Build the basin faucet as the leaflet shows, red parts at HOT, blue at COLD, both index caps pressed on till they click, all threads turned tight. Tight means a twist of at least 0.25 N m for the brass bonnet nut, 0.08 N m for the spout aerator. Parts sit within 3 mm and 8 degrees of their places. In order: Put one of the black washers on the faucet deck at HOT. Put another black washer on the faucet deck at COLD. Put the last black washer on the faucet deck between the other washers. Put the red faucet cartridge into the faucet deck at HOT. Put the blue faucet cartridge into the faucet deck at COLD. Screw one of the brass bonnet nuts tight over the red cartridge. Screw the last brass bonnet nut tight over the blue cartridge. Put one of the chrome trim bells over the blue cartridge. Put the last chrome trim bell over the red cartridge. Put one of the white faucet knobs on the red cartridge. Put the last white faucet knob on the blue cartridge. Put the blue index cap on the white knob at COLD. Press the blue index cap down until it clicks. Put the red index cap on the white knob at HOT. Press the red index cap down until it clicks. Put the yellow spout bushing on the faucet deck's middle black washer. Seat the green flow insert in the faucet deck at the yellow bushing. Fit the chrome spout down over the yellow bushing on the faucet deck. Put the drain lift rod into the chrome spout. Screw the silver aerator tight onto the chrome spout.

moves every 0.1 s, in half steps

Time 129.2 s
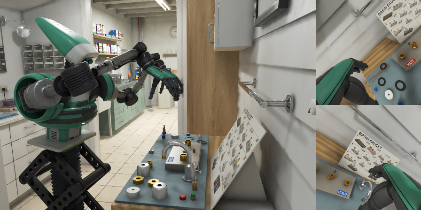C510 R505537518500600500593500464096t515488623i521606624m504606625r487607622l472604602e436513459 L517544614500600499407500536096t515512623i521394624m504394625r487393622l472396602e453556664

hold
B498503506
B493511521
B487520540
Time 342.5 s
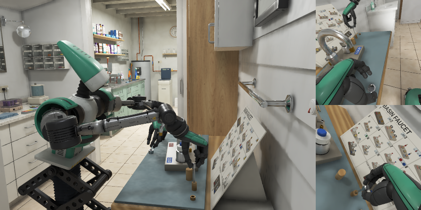C510 R530588463504600501591496540011t515533625i524560626m506558626r490540566l478539560e425553445 L488602558463591480459504591043t515482624i524424625m506424625r490460566l479461559e468568670

Rt500499499i500494499m500500499
Rt500505498i500498499m500497498
Rt501512498i499498499m500494498r500500498l501500498
Rt501511498i499500499m500495499r500500497
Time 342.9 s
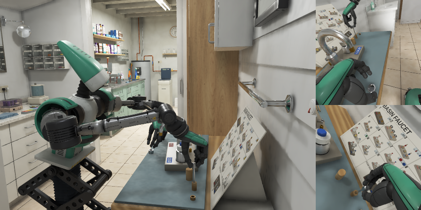C510 R530588463504600501591496540009t515534624i524559625m506557625r490540565l479539559e425553445 L488602558463591480459504591043t515482624i524424625m506424625r490460566l479461559e468568670

R499496502i499497499l501500497
R499478502i499495499m499495498r500500497
R501454503502498501500m499494497r500500497l500500497
R501434507502496501500t501509497r500500497
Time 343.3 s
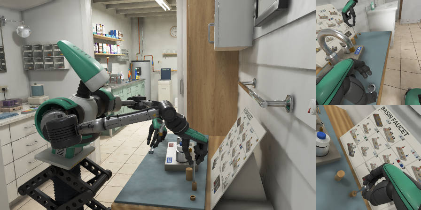C510 R530584463504600501591496541008t515535625i523559626m506557626r490540562l479539556e426552446 L488602558463591480459504591043t515482624i524424625m506424625r490460566l479461559e468568670

R502430518500492500500r500500497l500500498
R503432551500486500500r500500497l500501498
R506442582500482500500e526470521
R508452604500480500500r500501498l500501498
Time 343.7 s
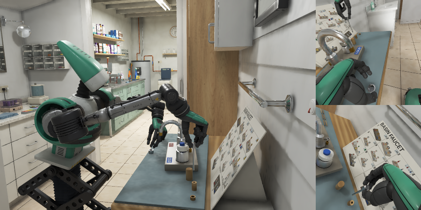C510 R531571473503600502587496549008t515535624i523559626m506556625r491540558l479540553e430547449 L488602558463591480459503591043t515482624i524424625m506424625r490460566l479461559e468567670

R508460611500480500500
R508470615500480500500
R509472613500480500500t500509498r499501499l500501499
R508476615500480500500e544478541
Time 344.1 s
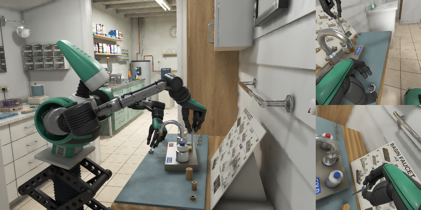C510 R532564495503600502580496560008t515535624i523559626m506556625r490541557l478541552e438544455 L488602558463591480459504591043t515482624i524424625m506424625r490460566l479461559e468567670

R508480615500480500500
R507484617500480500500t500509497r500502499
R507494617502480501500
R510502616503480499500i499495498e545490555
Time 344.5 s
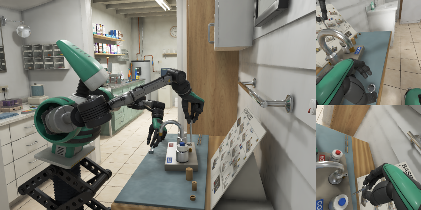C510 R534561519502600502570497571008t515535624i523559626m506556625r490543556l478542551e447541465 L488602558463591480459504591043t515482624i524424625m506424625r490460566l479461559e468567670

R508512609501478498500t500510497
R505524584501480498500
R503532557500484500500t500511497
R500526526i499494498m500494497
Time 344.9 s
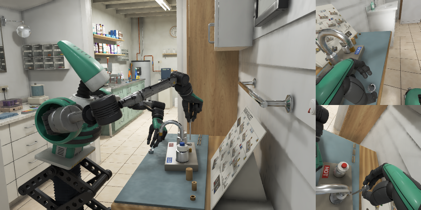C510 R536566537502600503560497580008t515535624i523559626m506556625r490543556l478542551e454542474 L488602559463591480459504591043t515482624i524424625m506424625r490460566l479461559e468568670

R499510508
hold
Rt501512496
hold
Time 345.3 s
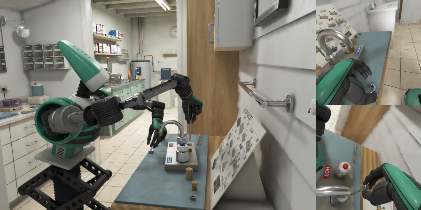C510 R536567538502600503559497581008t515535624i523559625m506556625r490543556l478542551e454542474 L488602558463591480459504591043t515482624i524424625m506424625r490460566l479461559e468568670

R500500500502498501500
R500504496504498501500
R498506495
R500506496
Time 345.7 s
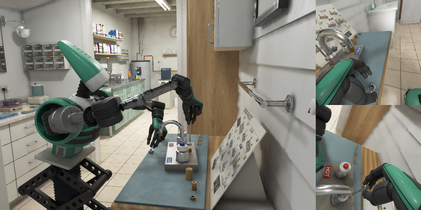C510 R536568537501600504559496581008t515535624i523559625m506556625r490543556l478542551e454543473 L488602558463591480459504591043t515482624i524424625m506424625r490460566l479461559e468568670

R500504500
R500504500
R499504502
R502504501
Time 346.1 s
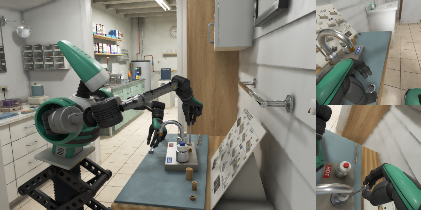C510 R536569537502600504559496581008t515535624i523559625m506556625r490543556l478542551e454544473 L488602558463591480459504591043t515482624i524424625m506424625r490460566l479461559e468568670

R502504501
R500504500
R498506499
R498510499
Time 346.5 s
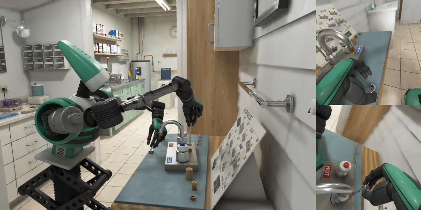C510 R536570537502600504559496581008t515535624i523559625m506556625r490543556l478542551e454544473 L488602558463591480459504591043t515482624i524424625m506424625r490460566l479461559e468568670

R500512500
R499510502
R499510502
R499510502
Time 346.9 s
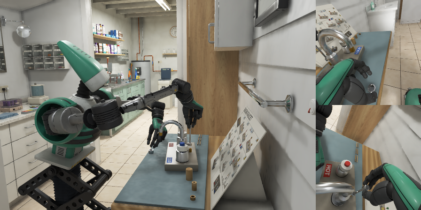C510 R536573538501600504559496581008t515535624i523559625m506556625r490543556l478542551e454545473 L488602558463591480459504591043t515482624i524424625m506424625r490460566l479461559e468568670

R500512500
R500510500
R500512500
R500512500
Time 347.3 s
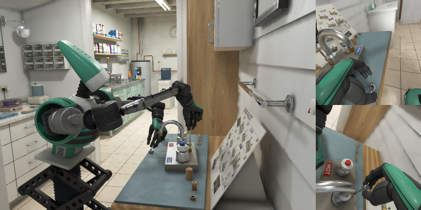C510 R536575538502600504559496581008t515535624i523559625m506556625r490543556l478542551e454547472 L488602558463591480459504591043t515482624i524424625m506424625r490460566l479461559e468568670

R500512500t500511497
R498510499
R498510499
R500510500
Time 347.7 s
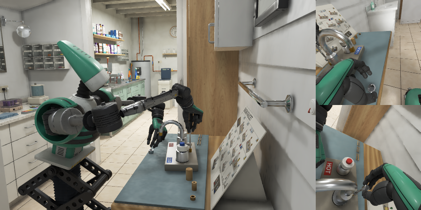C510 R536578538501600504559496581008t515535625i523559625m506556625r490543556l478542551e454548472 L488602558463591480459504591043t515482624i524424625m506424625r490460566l479461559e468568670

R499510502e500498500
R499512502
R498510499
R498508499
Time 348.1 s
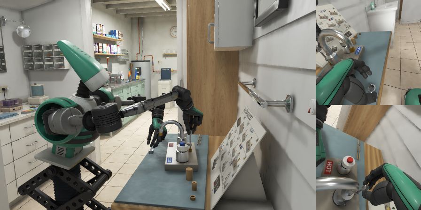C510 R536580538501600504559496581008t515535625i523559625m506556625r490543556l478542551e454548472 L488602558463591480459504591043t515482624i524424625m506424625r490460566l479461559e468567670

R500502500
hold
hold
R500502500t500509497i499495498 L501512503t500498500i499501501m500502500
R500504500t500503499i500498499m500498499 L500526504t500495500i499504501m500505500
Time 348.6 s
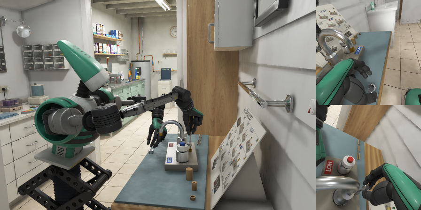C510 R536580538502600504559496581008t515535625i523559625m506556625r490543556l478542551e454548471 L488602558463591480459504591043t515482624i524424625m506425625r490460566l479461559e468568670

R500500500t500499500i500501500m500501500 L500536504t500495500
R499496502t500499500i500502500m500502500 L499532502t500495500i500506500m500505500
R500494500t500499500i500502500m500502500 L502524501t500496500i500506500m500505500
R498486499t500498500i500502500m500503500 L500514500t500496500i500506500m500505500
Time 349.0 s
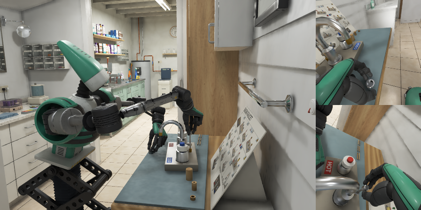C510 R536580538501600504559496581012t515533625i524561625m506558625r490543556l478542551e454548472 L488609559463591480459504591030t515476624i523431626m506431625r490460566l479461559e467570671

R498462499501502503500t500496500i500505500m500506500r500499501l500500501 L500506500t500496500i500506500m500505500
R494438498505506504500t500491500i500510500m500511500r500498504 Lt500496500i500507500m500505500
R484424491510516506500t500487500i500514500m500515500r500499503l501498505 Lt500496500i500507500m500505500
R471426482518524509500t500488500i500511500m500513500r500498506l500499503e473470470 Lt500498500m500505500
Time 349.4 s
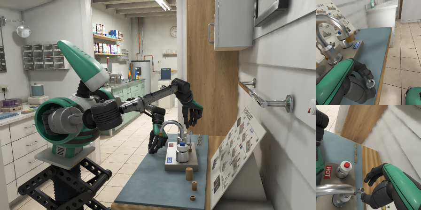C510 R535570537499600508563495578030t515524625i524570625m506569625r490542559l478541553e453545472 L489610559463591480459504591021t515473625i524438626m506437626r490460566l479461559e467570671

R457446474522528511500r500500504 Lt500497499i500503499m500501499
R448468469523528513500r500500504l501498503 Lt501492498i499504498m500502498r500500499l500500499
R442488468523528513500r500500502l501498503 Lt501488497i499506498m500503498r500500497l500500497
R440500467523530513500r500500502l501499504 L498498499t501487497i499506498m499505498l501500497
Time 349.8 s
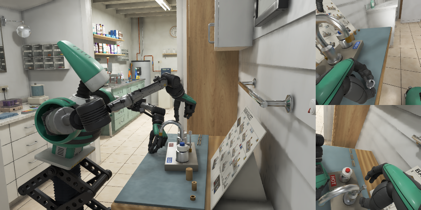C510 R525562532494597524577489563045t515517625i524577625m506577625r490541564l479539557e444543460 L488610559463591480459504591019t515472624i524439626m507438625r490460565l478461558e467570671

R436512466523530513500r500500502l500500502 L498490499500492500500i499507498r500500497
R434516465523528513500r500500502 L500482500500482500500r500500497l501499498
R433522467523528513500r500499501 L502478501500472500500l500500498
R433526467523528513500 L500480500500466500500r500500497l500500498
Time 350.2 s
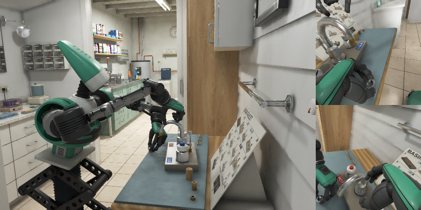C510 R511565526493591540589488543045t515517625i524577625m506577625r490541566l479539559e429548448 L489607559465591476449504586018t514471624i524439626m506438625r491460561l479460555e466569672

R433530467523528513500e408520455 L501482498500462500500t502488497r500500497l500500498
R434532465523528513500 L503482497500460500500
R436532466523528513500 L504482495500462500500r499499498l500499498
R439534469523528513500 L507482494500462500500
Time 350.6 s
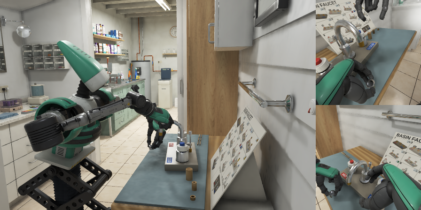C510 R498571520495583556597491523045t515517625i524577625m506577625r490540566l479539559e410553440 L489603558473591468428504570018t514471624i524439626m506438625r490460558l479460553e464567674

R443532471523528513500 L512480492500460500500
R450530474521528513500 L515480489500460500500i499508498r500499499l500499499e517490483
R462524481517524511500 L519480486500462500500
R478514489513518510500 L521482485500462500500
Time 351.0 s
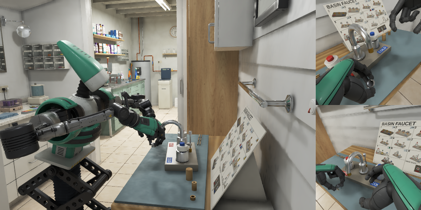C510 R488577515501573568600497502045t515516625i524577625m506577625r490540566l479539559e393557438 L493599556483591461412504548018t514471624i524439626m506438625r490459557l478458552e467565671

R491508494 L517484485500460500500r500499499
R498502499503502503500 L512482485500460500500
L508482486500460500500
R500498500500500500500 L508482486500462500500
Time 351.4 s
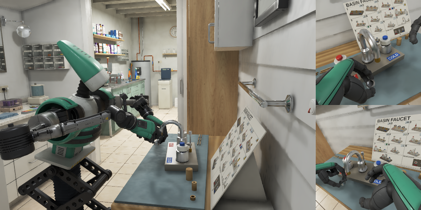C510 R487578515501571571600500498045t515516625i524577625m506577625r490540566l479539559e390557438 L496596553494591458402504522018t514471624i524439626m506438625r490458556l478458551e473566664

L503482486500462500500e537488450
L500482489500460500500
L494488493500460500500
L491492496500462500500
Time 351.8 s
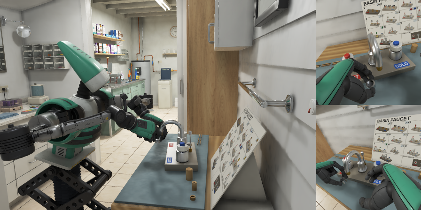C510 R487578515501571571600500498045t515517625i524577625m506577625r490540566l479539559e391558438 L497593550506590458400504494018t514471624i524439626m506438625r490458556l478458551e480564654

L486496503500462500500
L484496507500462500500t503488497i498508497m501504499r500499499e520492450
L484498509500462500500e517480451
L483498510502462501500e517468453
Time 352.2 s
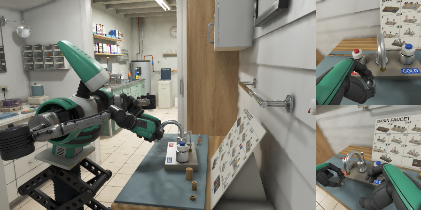C510 R487577515501571571600500498045t515517625i524577625m506577625r490540566l479539559e391557438 L495592552517590460405504468018t515471624i524439626m507438625r490457556l478458551e485562644

L483498510502462501500e515464452
L490496503500464500500e513460451
L511484478499474502500e509448450
L531472454499486502500e504438446
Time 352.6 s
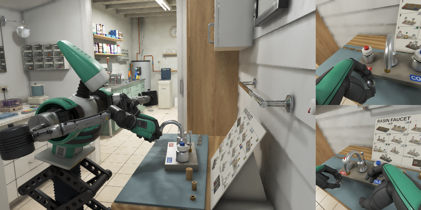C510 R487578515501571571600500498045t515516625i524577625m506577625r490540566l479539559e391557438 L494591552526590466416504446018t515472624i524439626m507438625r490457556l478458551e487554635

L540474443500494500500e499434448
L534486447e495442457
L520494467e495462474
hold
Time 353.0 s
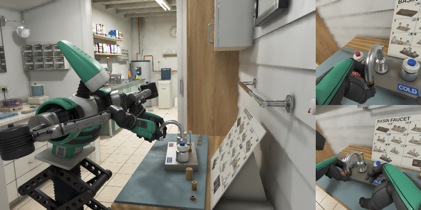C510 R487577515501571571600500498045t515517625i524577625m506577625r490540566l479539559e391557438 L501588542527590467417504444018t515472624i524439626m507438625r490457556l478458551e487542626

hold
L501498503
hold
L502498501506500502500e498490495
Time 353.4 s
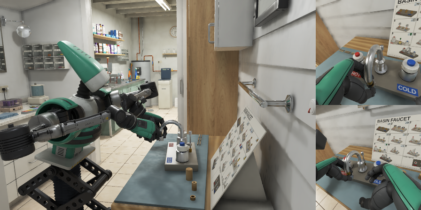C510 R487577515501571571600500498045t515517625i524577625m506577625r490540566l479539559e391558438 L501588542527590467417504444018t515472624i524439626m507438625r490457556l478458551e487542626

L503494503512500507500e493472491
L503492503514500508500e491466486
L502492501e490468492
L500496500504500501500e495478496
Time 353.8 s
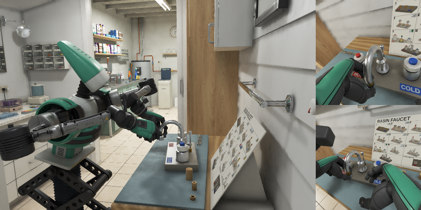C510 R487578515501571571600500498045t515516625i524577625m506577625r490540566l479539559e391558438 L501587543523594474417505444018t515472624i524439626m507438625r490457556l478458551e485537624

L500492500e491474501
L497496501e494482500
L499494497
L498494499
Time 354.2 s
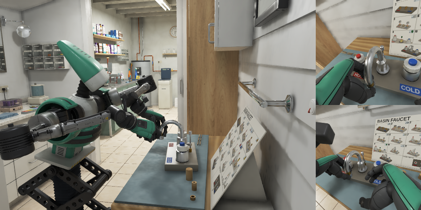C510 R487577515501571571600500498045t515516625i524577625m506577625r490540566l479539559e391557438 L501586543524594474417505444018t515472624i524439626m507438625r490457556l478458551e484533624

L498494499
L500490500
L500488500
L499488502
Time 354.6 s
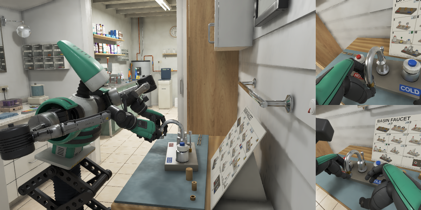C510 R487578515501571571600500498045t515517625i524577625m506577625r490540566l479539559e391557438 L501585543523594474417505444018t515471624i524439626m507438625r490457556l478458551e484533624

L498500499
L498502499
hold
hold
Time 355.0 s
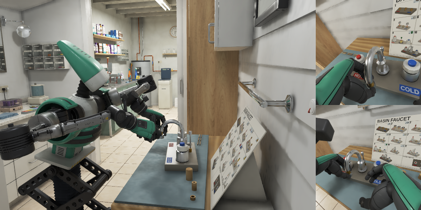C510 R487577515501571571600500498045t515517625i524577625m506577625r490540566l479539559e391557438 L501585543524594474417505444018t515471624i524439626m507438625r490457556l478458551e484533624

hold
hold
L497492501500502500500
L497486501500500500500
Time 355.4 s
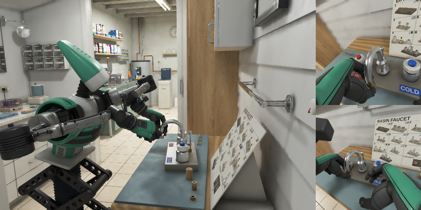C510 R487578515501571571600500498045t515516625i524577625m506577625r490540566l479539559e390557438 L501585543523594474417505444018t516471624i524439626m507438625r490457556l478458551e484533624

L496486500500486500500e490476481
L494490500500470500500e481454462
L493492497500460500500e473444448
L493494497500458500500e472450446
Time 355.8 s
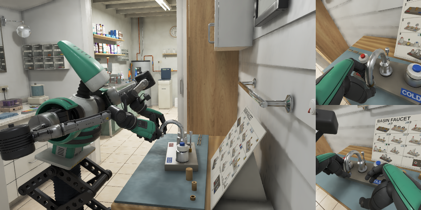C510 R487577515501571571600500498045t515516625i524577625m506577625r490540566l479539559e391558438 L501583543527594478428505431018t515471624i524439626m507438625r490457556l478458551e481525618

L496498499500458500500e475462449
L496498499500460500500e475468454
L496502499500474500500
L498506499
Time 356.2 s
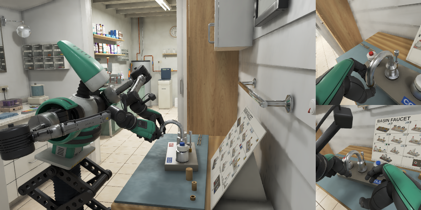C510 R487578515501571571600500498045t515517625i524577625m506577625r490540566l479539559e391557438 L501583543532594486448505415018t515471624i524439626m507438625r490457556l478458551e476519609

hold
hold
Lt504488497
hold
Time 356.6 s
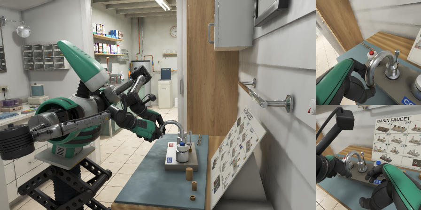C510 R487577515501571571600500498045t515516625i524577625m506577625r490540566l479539559e391557438 L501584543532594486448505415018t515471624i524439626m507438625r490457556l478458551e476520609

hold
L500504500
L500506500
hold
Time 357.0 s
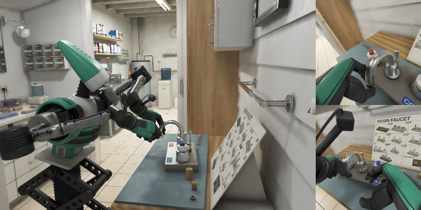C510 R487577515501571571600500498045t515517625i524577625m506577625r490540566l479539559e391557438 L501584543532594486448505415018t516471624i524439626m507438625r490457556l478458551e477520608

hold
hold
R500496500 L502500501t501494499i499504499m500502500
L502496501t500499500i500500501m500501500
Lt500501500i500499500m500499500
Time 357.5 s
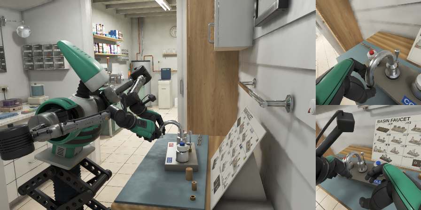C510 R487577515501571571600500498045t515517625i524577625m506577625r490540566l479539559e390557438 L501584543532594486448505415019t516472625i524438626m507438626r490457556l478458551e477520609

R502502501 L502496501t500501500i500498500m500498500
L500498500t500502499i500498499m500497499
R500502500 L497498501t501502500i500497500m500497500
L489500506t500508500i500490500m500491500r500502504l500501501
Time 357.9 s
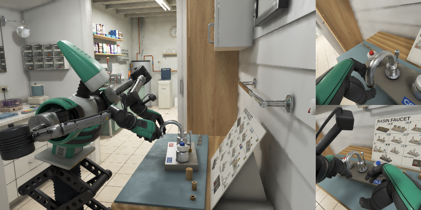C510 R487577515501571571600500498045t515517625i524577625m506577625r490540566l479539559e391557438 L501584543532594486448505415024t516474624i524436626m507435625r490457556l478458551e477520609

L480498513t500510500i500487500m500488500r500501503l500502505e493488506
L466498521t499507500r500502507l500501504e485474511
L457498526r500500504l500501503e477464515
L468500520496510500500r500501503l500500502e483474526
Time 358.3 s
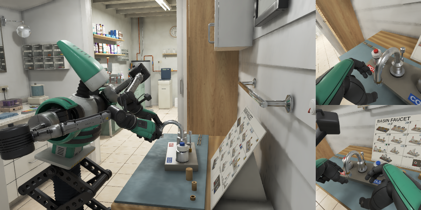C510 R487577515501571571600500498045t515517625i524577625m506577625r490540566l479539559e390557438 L495584547533594486448505415045t515483625i524423626m507424625r490459562l478460555e474515611

R499500504 L489500513492520499500r500500502
R502508518 L503500510490530498500l501500502
R505516536 L508500512489534496500r500500502
R505526553 L510500513487536495500r500500502l500500502e510518573
